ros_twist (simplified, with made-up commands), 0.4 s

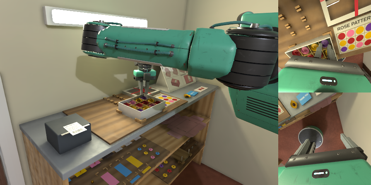R 412 -406 1074, 0 0 -100, 0 -100 0, 110. L 605 113 882, -1 -1 -100, -29 -96 1, 18. Base. Camera -106 654 1195, 77 -55 -33, -57 -82 4

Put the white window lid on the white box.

right_twist: {linear: {x: 0.000, y: 0.000, z: 0.000}, angular: {x: 0.00, y: 0.00, z: 0.00}}
right_gripper: {position: 0.110}
left_twist: {linear: {x: -0.001, y: -0.003, z: -0.044}, angular: {x: 0.00, y: 0.00, z: 0.00}}
left_gripper: {position: 0.018}
cmd_vel: {linear: {x: 0.000, y: 0.000}, angular: {z: 0.000}}
